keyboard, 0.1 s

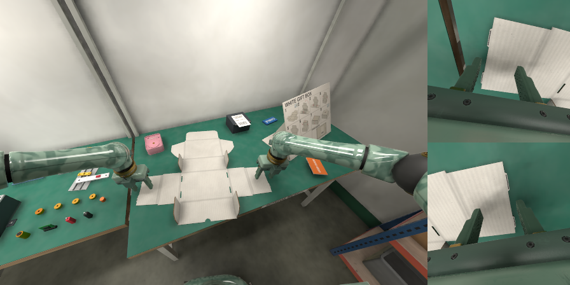R 227 559 354, -11 99 -1, 99 11 11, 56. L -301 558 299, 9 100 -1, 99 -9 11, 56. Base. Camera 586, 0 70 71, 100 0 0

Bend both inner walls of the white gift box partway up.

R> f4 L> f4
